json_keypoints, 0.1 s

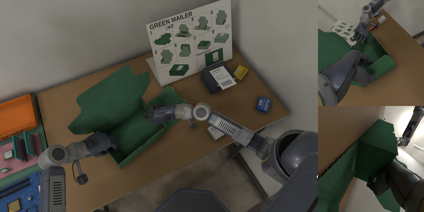R 552 -121 60, 94 8 -33, -8 100 3, 0, tips 17 38 106, 20 51 109, 7 45 63, -10 42 56, -22 42 51. L 504 115 56, 0 -16 -99, 2 99 -16, 14, tips 14 -33 123, 23 -62 125, 5 -61 123, -10 -42 58, -22 -41 52. Base. Camera 186 113 883, 37 -30 -88, -63 -77 -1
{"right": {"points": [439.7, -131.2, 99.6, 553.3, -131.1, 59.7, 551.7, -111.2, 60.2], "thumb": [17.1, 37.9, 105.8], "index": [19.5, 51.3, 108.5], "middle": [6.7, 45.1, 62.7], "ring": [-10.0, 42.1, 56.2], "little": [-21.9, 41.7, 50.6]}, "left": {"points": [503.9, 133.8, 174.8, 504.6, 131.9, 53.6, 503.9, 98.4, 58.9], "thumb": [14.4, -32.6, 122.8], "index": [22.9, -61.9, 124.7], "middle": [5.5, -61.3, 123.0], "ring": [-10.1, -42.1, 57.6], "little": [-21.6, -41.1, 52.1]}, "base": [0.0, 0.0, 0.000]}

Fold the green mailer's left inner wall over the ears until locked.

{"right": {"points": [439.4, -128.6, 86.6, 552.9, -127.0, 46.3, 551.7, -106.9, 48.8], "thumb": [20.8, 60.1, 90.3], "index": [24.3, 29.2, 89.0], "middle": [6.7, 44.6, 63.3], "ring": [-10.5, 41.6, 56.9], "little": [-21.3, 41.3, 50.9]}, "left": {"points": [505.2, 133.7, 167.0, 504.6, 122.8, 47.1, 504.1, 102.9, 50.6], "thumb": [19.4, -65.7, 106.8], "index": [20.9, -44.9, 117.7], "middle": [5.5, -49.3, 116.0], "ring": [-10.2, -42.9, 57.3], "little": [-21.3, -41.2, 51.8]}, "base": [0.2, 0.0, 0.000]}
